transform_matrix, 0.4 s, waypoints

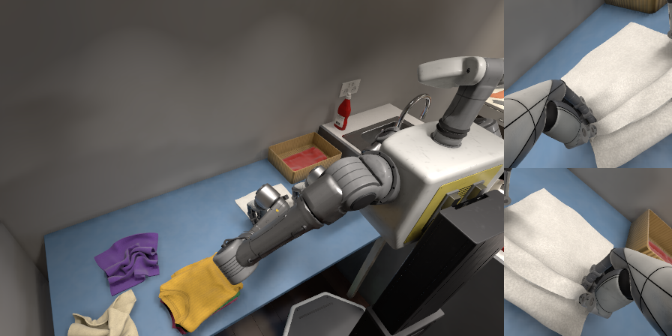R 463 52 38, -24 -3 -97, 96 11 -24, 1, tips 18 44 133, 26 61 135, 7 62 136, -11 55 131. L 445 268 37, -24 -2 -97, -97 -7 25, 0, tips 18 -46 132, 24 -62 135, 7 -61 135, -11 -56 131. Base. Camera -290 688 1081, 68 -33 -66, -40 -92 5
right matrix: -0.117 0.963 -0.242 0.463 0.993 0.112 -0.034 0.052 -0.006 -0.245 -0.970 0.038; gripper: 0.001; thumb: 0.018 0.044 0.133; index: 0.026 0.061 0.135; middle: 0.007 0.062 0.136; ring: -0.011 0.055 0.131
left matrix: 0.070 -0.967 -0.245 0.445 -0.998 -0.067 -0.019 0.268 0.002 0.246 -0.969 0.037; gripper: 0.000; thumb: 0.018 -0.046 0.132; index: 0.024 -0.062 0.135; middle: 0.007 -0.061 0.135; ring: -0.011 -0.056 0.131
base: 0.000 0.000 0.000

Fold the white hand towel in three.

right matrix: -0.118 0.969 -0.215 0.463 0.993 0.115 -0.023 0.053 0.003 -0.217 -0.976 0.040; gripper: 0.010; thumb: 0.017 0.038 0.135; index: 0.025 0.062 0.136; middle: 0.007 0.063 0.135; ring: -0.011 0.063 0.131
left matrix: 0.070 -0.973 -0.220 0.444 -0.998 -0.070 -0.011 0.268 -0.004 0.221 -0.975 0.040; gripper: 0.010; thumb: 0.017 -0.039 0.135; index: 0.025 -0.063 0.136; middle: 0.006 -0.062 0.136; ring: -0.011 -0.063 0.131
